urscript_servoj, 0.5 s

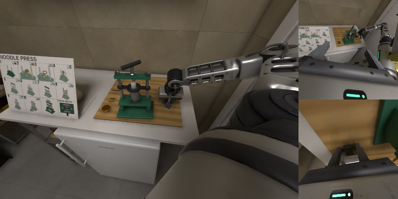R joints 85 88 -107 122 -123 69 -92, 358 -427 40, 24 -24 -94, 70 71 0, 45. L joints 107 60 -42 91 -48 93 -12, 357 215 558, 26 -83 -49, -96 -29 0, 110. Torso joints 468. Base. Head -42 43. Camera 102 -56 467, 54 -49 -68, -67 -74 0
servoj([1.4803, 1.5445, -1.8720, 2.1317, -2.1542, 1.2090, -1.6128]) # right
rq_move(151) # right
servoj([1.8753, 1.0399, -0.7367, 1.5835, -0.8360, 1.6303, -0.2065]) # left
rq_move(0) # left
set_torso([0.468])
set_base([0.000, 0.000, 0.0000])
set_head([-0.7320, 0.7496])

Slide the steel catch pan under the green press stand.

servoj([1.4703, 1.5392, -1.8769, 2.1228, -2.1640, 1.1949, -1.6077]) # right
rq_move(243) # right
set_base([0.000, 0.000, 0.0002])
